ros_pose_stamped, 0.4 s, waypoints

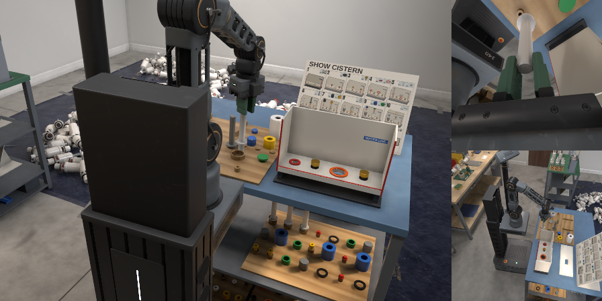R 347 -44 231, 0 0 -100, 85 -53 0, 18. Base. Camera -730 -365 701, 83 29 -48, 35 -94 3
pose: {position: {x: 0.3468, y: -0.0444, z: 0.2311}, orientation: {x: 0.874, y: 0.485, z: 0.002, w: 0.001}}
gripper: {position: 0.0185}
base: {forward: 0.0000, left: 0.0000, turn_left: 0.000}

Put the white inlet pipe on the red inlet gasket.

pose: {position: {x: 0.2939, y: -0.1840, z: 0.2400}, orientation: {x: 0.797, y: 0.604, z: -0.001, w: 0.003}}
gripper: {position: 0.0094}
